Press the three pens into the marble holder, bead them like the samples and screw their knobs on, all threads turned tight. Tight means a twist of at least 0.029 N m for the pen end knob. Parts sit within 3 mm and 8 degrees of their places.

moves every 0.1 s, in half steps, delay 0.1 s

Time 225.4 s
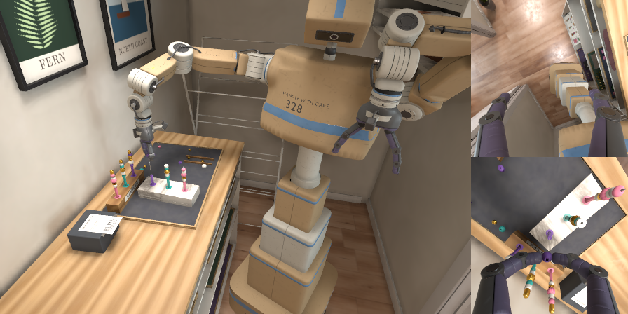C533 R424654484500600500552500415011t500482630i500510631e454568526 L587593402500600500418500557126t500575646i500426647e641523410

R504510498
R504508502
R504508502
R504506502
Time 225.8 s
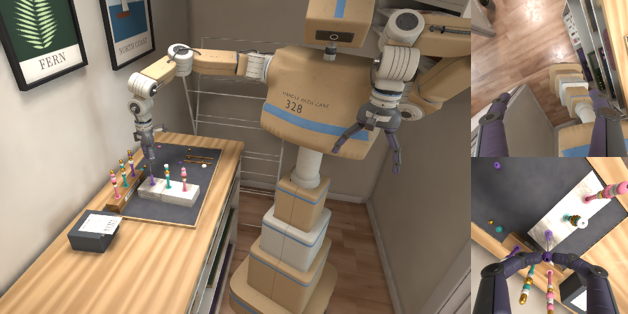C533 R424657483500600500552500415011t500482630i500510631e454569525 L587593402500600500418500557126t500575646i500426647e641523410

R504504502
R504502502
hold
hold
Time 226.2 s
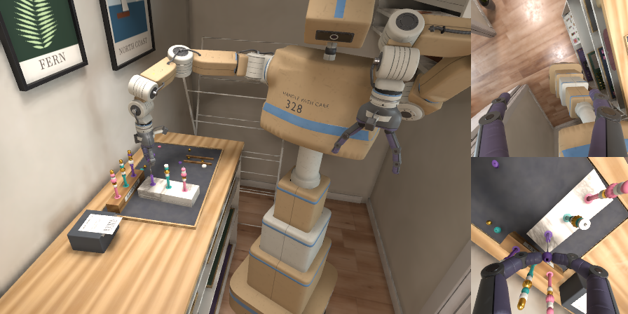C533 R424658483500600500552500415011t500482630i500510631e454570525 L587593402500600500418500557126t500575646i500426647e641523410

hold
Rt500501500i500498499
Rt500500499i500499500
Rt500498500i500502500
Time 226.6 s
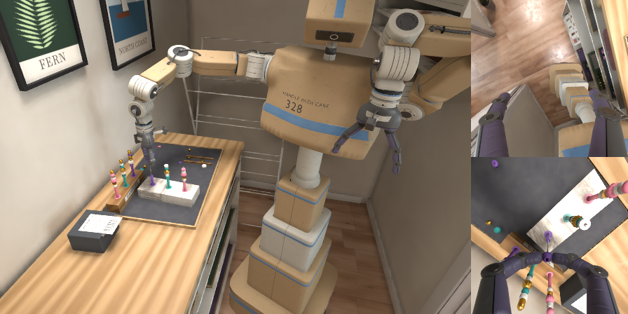C533 R424658483500600500552500415012t500482630i500510631e454570525 L587593402500600500418500557126t500575646i500426647e641523410

Rt500496500i500504500
Rt500491501i500512499
Rt500494500
Rt500499500i500508500
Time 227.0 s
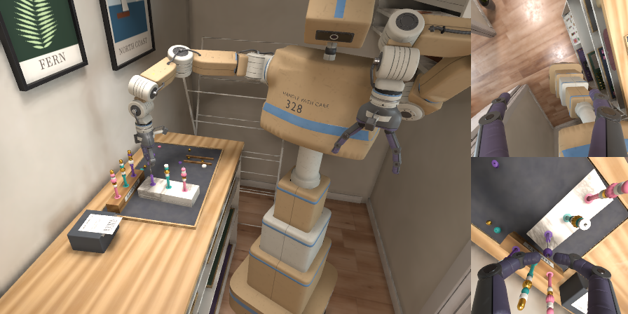C533 R424658483500600500552500415025t500475630i500517630e454570525 L587593402500600500418500557126t500575646i500426647e641523410

hold
Rt500502500
hold
Rt500501500
hold
R504490504
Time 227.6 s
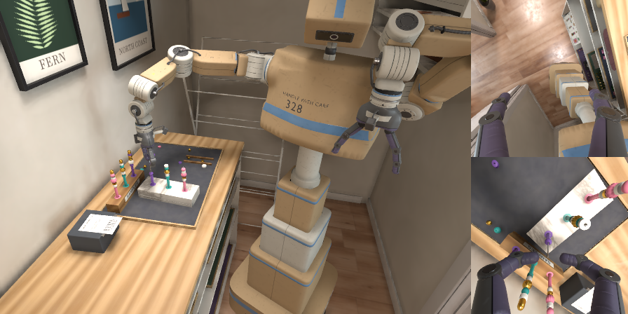C533 R424658483500600500552500415029t500477630i500523630e454570525 L587593402500600500418500557126t500575646i500426647e641523410

R505482510500498500500
R510476529500494500500
R518474557500488500500
R532488582500480500500
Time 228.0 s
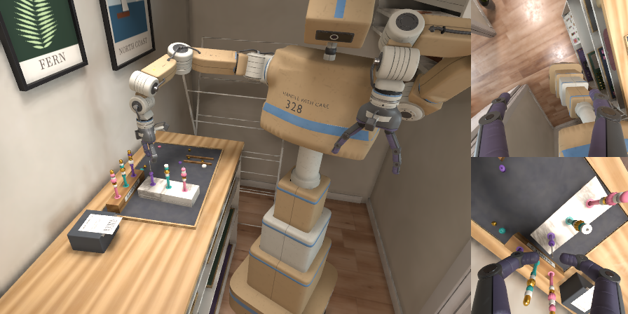C533 R426654490500600500556500417029t500477630i500523630e453568533 L587593401500600500418500557126t500575646i500426647e641523410

R548512595500474500500
R563538589502472500500
R578558574502472500500
R589570565500472498500
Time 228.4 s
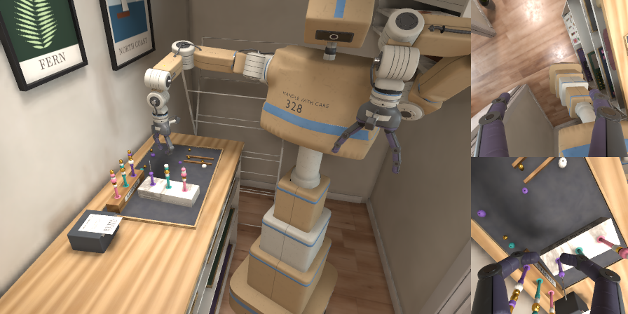C533 R439662509499600500572501431029t500477630i500523630e454573555 L587593402500600500418500557126t500575646i500426647e641523410

R591574561500472498500
R595572563500472498500
R595566565500472498500
R593558563500472500500
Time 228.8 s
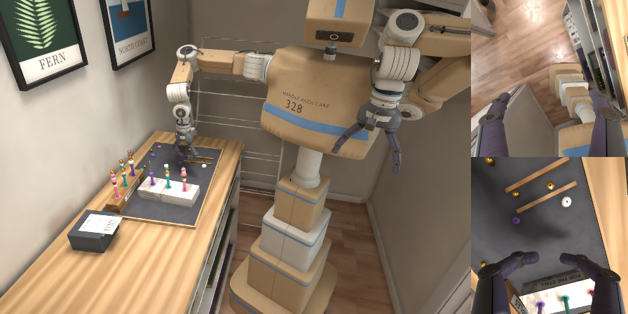C533 R459679522500600500585500448029t500477630i500523630e458579567 L587593402500600500418500557126t500575646i500426647e641523410

R580546554498476500500
R561534541498484498500
R536524525500492498500
R517514511500496500500
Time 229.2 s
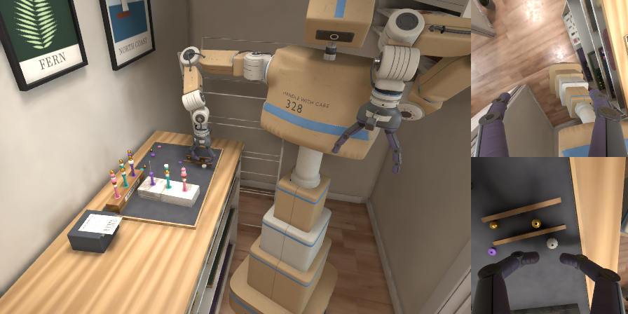C533 R472687532500600500591500459029t500477630i500523630e460582572 L587593402500600500418500557126t500575646i500426647e641523410

R506504504
hold
hold
hold
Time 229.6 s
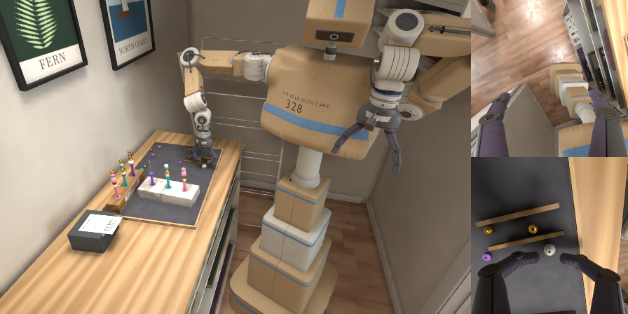C533 R472688532500600500592500460029t500477630i500523630e460582572 L587593402500600500418500557126t500575646i500426647e641523410

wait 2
R500498498
hold
R502498498
hold
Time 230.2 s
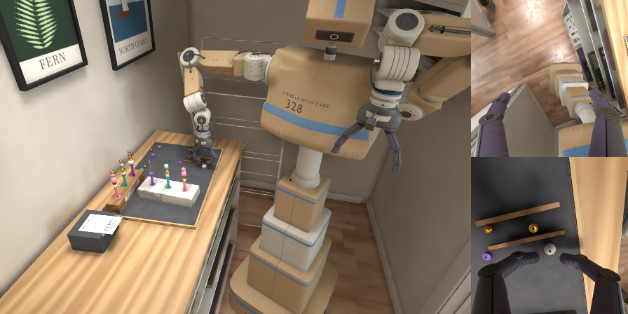C533 R472688532500600500592500460029t500477630i500523630e460582571 L587593402500600500418500557126t500575646i500426647e641523410

hold
R502506502
R502516502
R502524502
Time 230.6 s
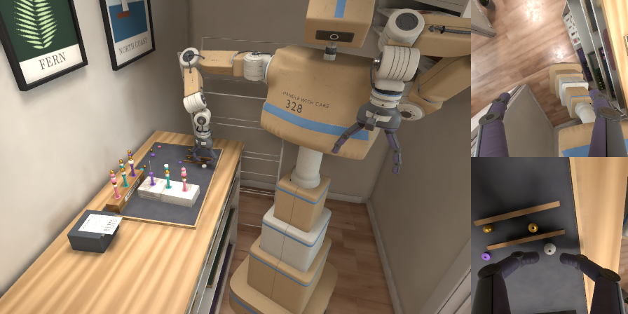C533 R472690532500600500592500460029t500477630i500523630e460583570 L587593402500600500418500557126t500575646i500426647e641523410

R504526502
R502522500e497514488
R502514500e502516496
Re500506500
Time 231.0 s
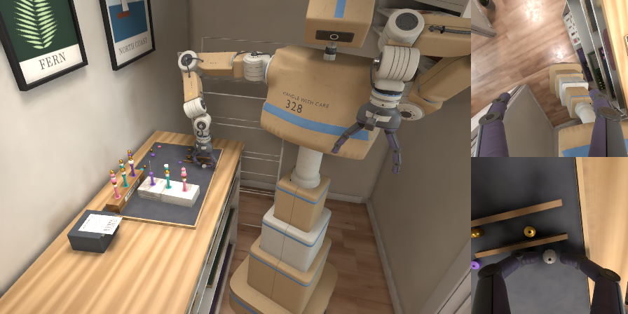C533 R472695532500600500592500460029t500477630i500523630e459585568 L587593402500600500418500557126t500575646i500426647e641523410

hold
hold
Rt500504500i500496500
hold
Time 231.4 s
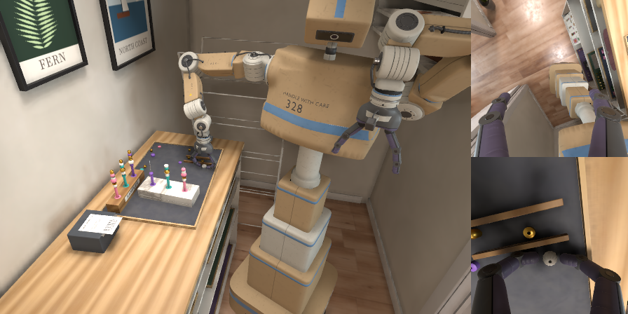C533 R472696532500600500592500460028t500477630i500522630e459586568 L587593402500600500418500557126t500575646i500426647e641523410

Rt500504500i500495500
Rt500503500i500496500
Ri500496500
Rt500503500i500496500
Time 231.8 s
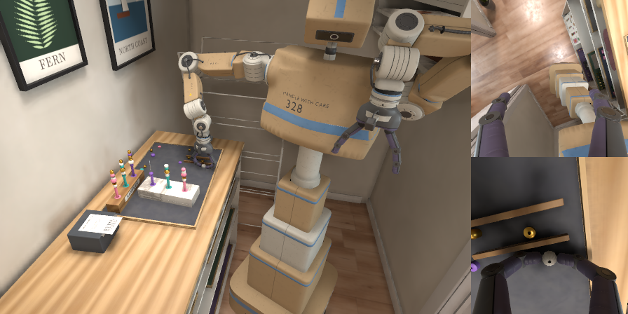C533 R472696532500600500592500460019t500481630i500517630e459586568 L587593402500600500418500557126t500575646i500426647e641523410

Rt500498500i500496500
Rt500499500i500499500
Rt500502499i500497498
R502500502i500498499
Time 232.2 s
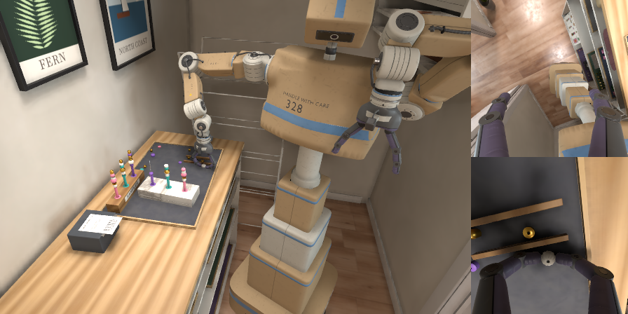C533 R472696532500600500592500460018t500480630i500516630e459586568 L587593402500600500418500557126t500575646i500426647e641523410

R502498502t500503499i500497499
R504488500
R506474496
R510456477500504500500i500496499
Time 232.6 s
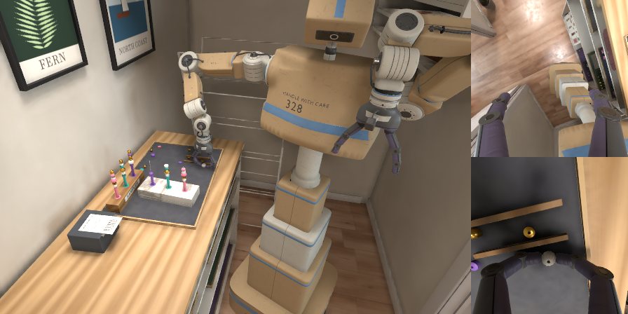C533 R472694531500600500592500460017t500482629i500515630e459585569 L587593402500600500418500557126t500575646i500426647e641523410

R516438455500510500500
R524426426500516500500
R531424405502520500500
R532422395502522500500 L504498500
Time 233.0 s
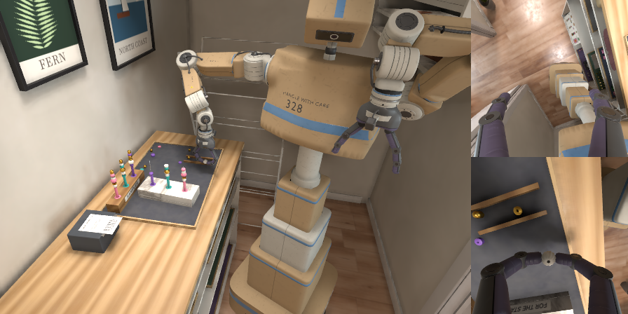C533 R477679516500600499587500450016t500482629i500515630e455583558 L587593402500600500418500557126t500575646i500426647e641523410

R526424396502522500500e480462373
R497430412502522500500e491446408 Le498500500
R461440433500522500500e502446452
R422450450500524500500e501452488
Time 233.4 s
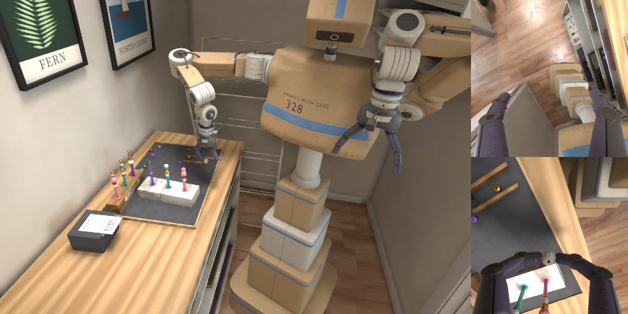C533 R475664497500600500577500436016t500482629i500515630e453573539 L587593401500600500418500557126t500575646i500426647e641523410

R389458465500522500500
R375462472500522500500
R372464474500522500500e503472484
R372464474500522502500e505470461
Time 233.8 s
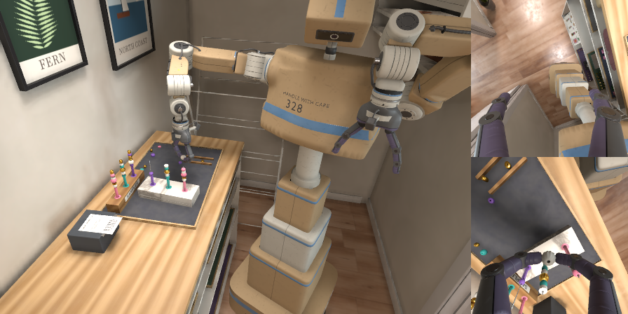C533 R449656489501600500565499424016t500482629i500515630e453567538 L587593402500600500418500557126t500575646i500426647e641523410

R380466473500522504500e506484447
R400476478500518504500e507494439
R427490486500512502500
R457502493
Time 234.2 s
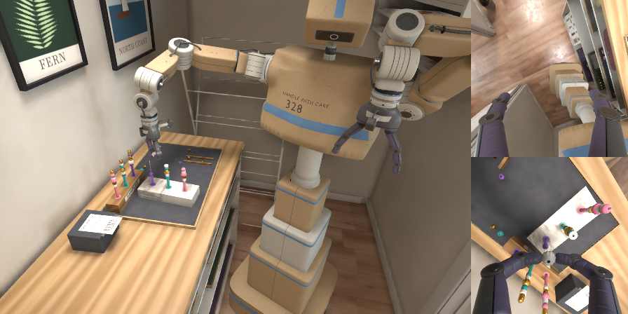C533 R426651484501600500554499416016t500482629i500515630e455565527 L587593401500600500418500557126t500575646i500426647e642523410

R486508499500502504500
R500506502
hold
hold
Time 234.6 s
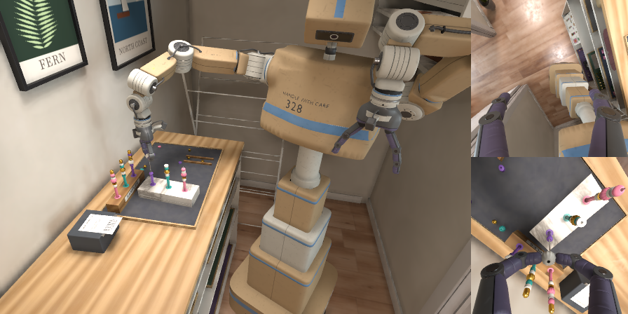C533 R424653484500600500553500415016t500482629i500515630e455566525 L587593402500600500418500557126t500575646i500426647e642523410

hold
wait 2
R506496502
R506496504
hold
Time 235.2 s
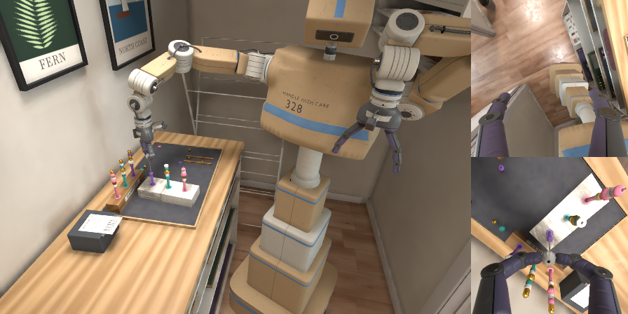C533 R424653484500600500553500415016t500482629i500515630e455566526 L587593402500600500418500557126t500575646i500426647e642523410

hold
hold
R504502498
R506508498
R506510500
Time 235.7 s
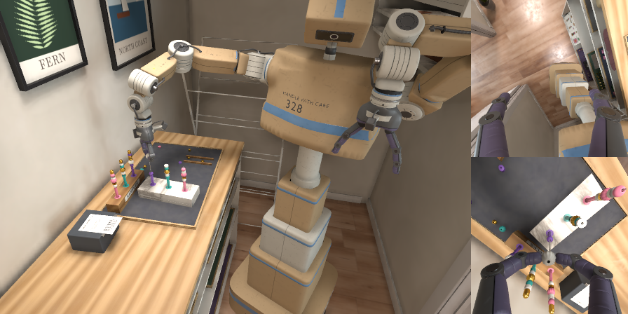C533 R424654484500600500553500415016t500482629i500515630e455566525 L587593402500600500418500557126t500575646i500426647e642523410

R504510502
R504508502
R504508500
R504506500
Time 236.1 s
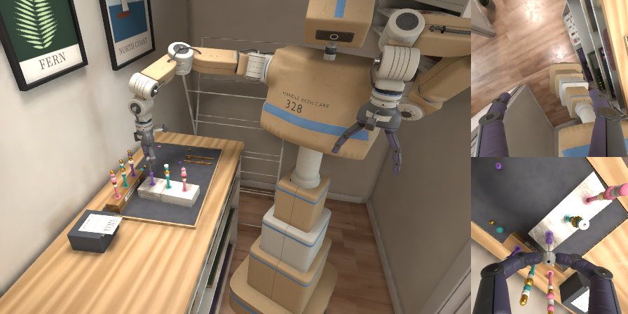C533 R424657484500600500553500415016t500482629i500515630e455568525 L587593402500600500418500557126t500575646i500426647e642523410

R502504502
R502502502
hold
hold
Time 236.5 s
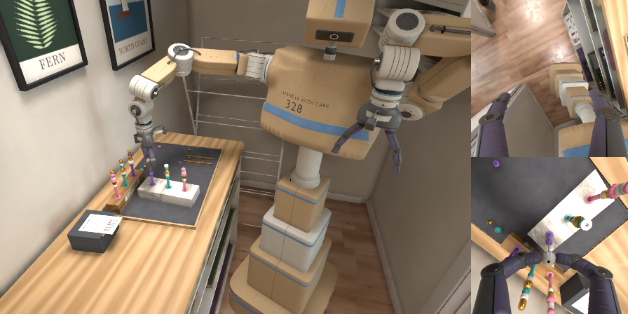C533 R424658484500600500553500415016t500482629i500515630e455569525 L587593402500600500418500557126t500575646i500426647e642523410

Rt500503500i500496498
Rt500502500i500497498
Rt500501500i500499500
R504496502t500499499i500501500
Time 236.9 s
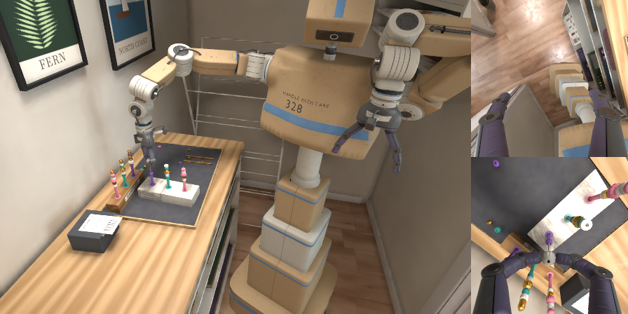C533 R424658484500600500553500415016t500482630i500515630e455569525 L587593402500600500418500557126t500575646i500426647e642523410

Rt500496499i500503500
Rt500494500i500505500
Rt500494500i500507500
Rt500498500
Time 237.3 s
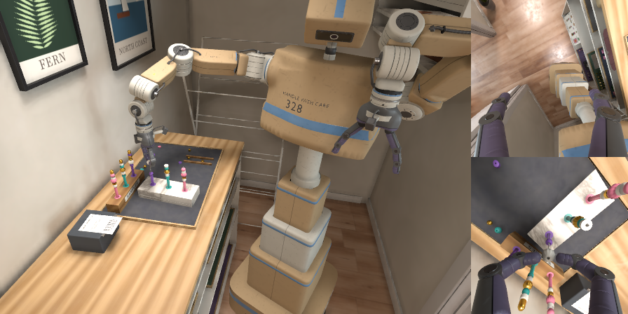C533 R424658484500600500553500415025t500477630i500519631e455569525 L587593402500600500418500557126t500575646i500426647e642523410

Ri500503500
hold
Rt500501501
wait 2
R504494502
